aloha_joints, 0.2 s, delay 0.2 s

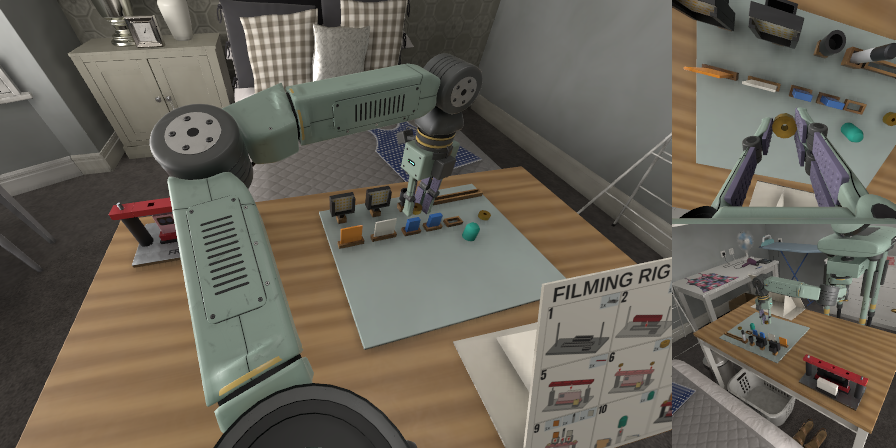R joints -19 110 83 100 70 93 -100, 638 -274 132, 0 -1 -100, 30 -95 1, 27. Torso joints 600. Base. Head -12 46. Camera 235 -16 531, 68 -14 -72, -20 -98 0
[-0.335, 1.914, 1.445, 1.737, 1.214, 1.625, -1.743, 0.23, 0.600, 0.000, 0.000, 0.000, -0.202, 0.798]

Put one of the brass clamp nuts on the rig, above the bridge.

[-0.512, 1.958, 1.395, 1.781, 1.155, 1.649, -1.867, 0.15, 0.600, 0.000, 0.000, 0.000, -0.203, 0.798]
